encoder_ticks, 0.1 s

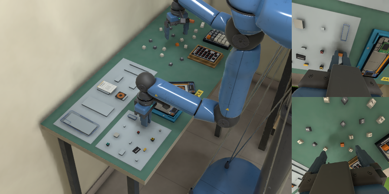R joints 2 26 78 0 -104 28, 589 -235 967, 0 0 -100, -50 -87 0, 94. L joints 14 -6 111 0 -105 -10, 386 292 917, 0 0 -100, 7 -100 0, 14. Torso joints 794. Base. Camera -253 1144 2128, 42 -57 -71, -80 -60 0
2073,2346,2934,2049,862,2365,94,2207,1983,3309,2048,850,1937,14,794,0,0,2048

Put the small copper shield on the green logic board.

2073,2346,2934,2049,862,2365,94,2207,1983,3313,2048,844,1937,10,794,0,0,2048
